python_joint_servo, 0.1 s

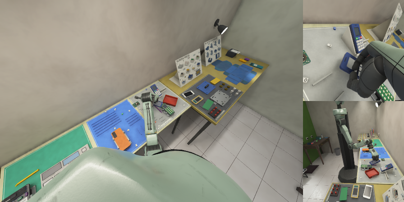R joints -48 17 99 -19 -84 29, 518 407 57, 0 1 -100, 97 26 0, 0, tips 22 42 128, 25 67 131, 8 54 76, -13 52 67. Torso joints 614. Base. Head 40 52. Camera 88 49 805, 47 40 -78, 64 -76 0
arm.servo_j([-0.830, 0.301, 1.729, -0.326, -1.464, 0.508])
arm.gripper.move(0.000)
arm.move_thumb(0.022, 0.042, 0.128)
arm.move_index(0.025, 0.067, 0.131)
arm.move_middle(0.008, 0.054, 0.076)
arm.move_ring(-0.013, 0.052, 0.067)
torso.move(0.614)
base.move(0.000, 0.000, 0.000)
head.move(0.701, 0.901)

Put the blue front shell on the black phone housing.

arm.servo_j([-0.810, 0.299, 1.740, -0.402, -1.524, 0.613])
arm.gripper.move(0.001)
arm.move_thumb(0.023, 0.050, 0.125)
arm.move_index(0.026, 0.061, 0.127)
